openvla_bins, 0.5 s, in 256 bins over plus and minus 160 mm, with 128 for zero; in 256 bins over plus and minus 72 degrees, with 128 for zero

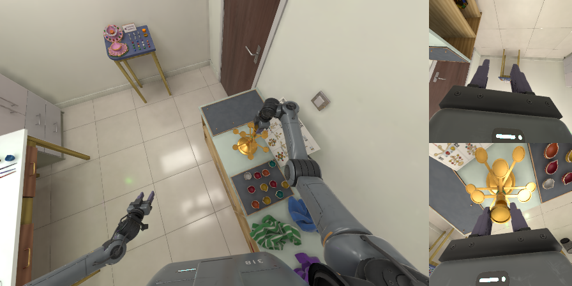R 260 -90 862, 0 36 93, 8 93 -36, 41. L -370 285 789, -7 -35 93, -100 9 -3, 47. Base. Head -6 69. Camera 1078, 0 -36 -93

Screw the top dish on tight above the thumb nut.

128 127 126 128 128 128 84 128 128 128 128 128 128 128 128 128 128 128 128
